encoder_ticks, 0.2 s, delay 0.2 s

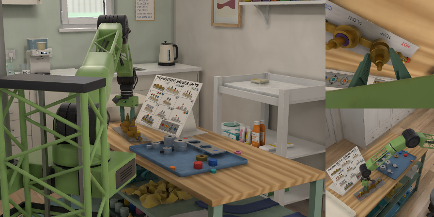R joints -16 64 65 0 51 -154, 1049 285 57, 0 0 -100, 16 99 0, 47. Torso joints 726. Base. Camera -1179 -705 628, 92 33 -20, 34 -94 0
1864,2774,2784,2044,2633,293,47,726,0,0,2048

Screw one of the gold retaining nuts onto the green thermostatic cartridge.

1864,2776,2782,2045,2634,601,37,725,0,0,2048
